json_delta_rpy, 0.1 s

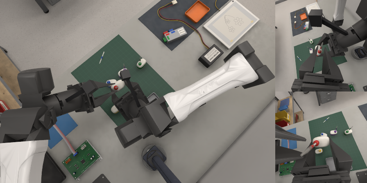R 274 -73 1010, 74 -4 -67, -8 -100 -2, 46. L 259 -49 1085, -17 -77 -62, -86 42 -29, 20. Camera 125 -22 1556, 16 -15 -97, -68 -73 0

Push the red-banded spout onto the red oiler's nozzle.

{"right": {"position": {"x": 0.5, "y": -8.9, "z": -23.2}, "rotation": {"roll": 0.2, "pitch": 2.5, "yaw": -1.9}, "grip": 0.58}, "left": {"position": {"x": 2.8, "y": 5.0, "z": 1.7}, "rotation": {"roll": 0.2, "pitch": 0.0, "yaw": 0.0}}}
